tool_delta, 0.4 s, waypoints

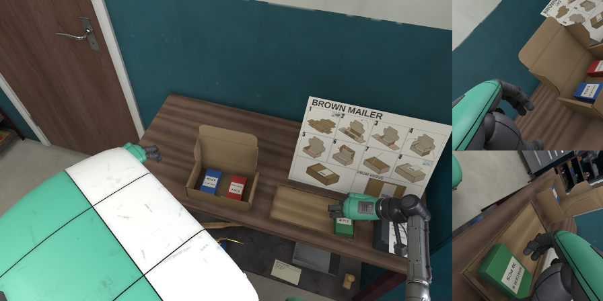R 365 900 441, 4 93 37, -98 -3 17, 66, tips 15 7 124, 24 87 125, 6 87 125, -10 40 66, -21 39 59. L -236 784 550, 22 88 41, -69 44 -58, 43, tips 15 -17 124, 23 -75 125, 6 -76 125, -10 -40 66, -21 -39 60. Base. Camera 1737, -1 79 61, 100 1 0

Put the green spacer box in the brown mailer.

R511499528500500501506t500497500i500503500m500503500r500500500l501500500 L500500500500500500499t500500500i500501500m500501500r500500500l500500499 B500500500
